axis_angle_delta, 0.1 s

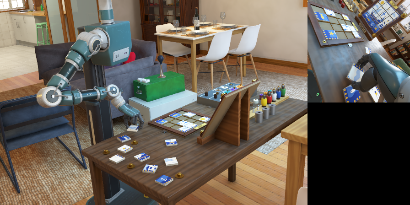R 242 -100 841, 0 -1 -100, 94 35 -1, 50, tips 14 14 124, 24 79 125, 6 79 125, -10 42 56, -22 42 51. Base. Camera 1354 -1438 1605, -55 76 -34, 82 56 -7

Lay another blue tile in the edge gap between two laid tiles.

position: 3.3 5.9 0.0; rotation: 0.01 0.00 1.00 10.0; gripper: 3.5; thumb: 0.1 1.5 -0.2; index: -0.1 -0.7 0.0; middle: 0.0 -0.6 -0.1; ring: 0.0 0.0 0.0; little: 0.0 0.0 0.0
base: 0.0 0.0 0.0
